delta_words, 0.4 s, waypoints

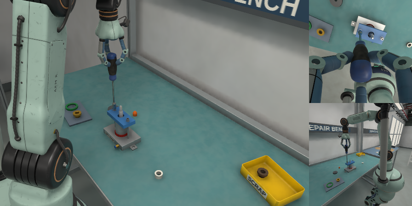R -139 413 886, 0 100 -1, 45 -1 -89, 25, tips 0 -21 145, 18 11 145, -16 11 145. Base. Camera 1591, 2 55 83, 100 -3 0

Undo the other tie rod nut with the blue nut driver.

R down 4 ccw 13 close 14t501522488i470482479m527485482 B500500500
